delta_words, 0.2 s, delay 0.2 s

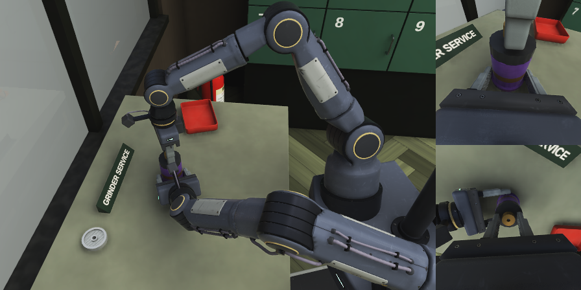R -144 741 701, 0 100 0, -35 0 94, 35. L -142 829 696, -28 42 86, 95 0 31, 68. Base. Camera 845, -1 71 70, 100 1 0

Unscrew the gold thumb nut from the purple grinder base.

R right 0 tipaway 0 close 35 L right 1 down 3 tipaway 0 close 10 B500500500
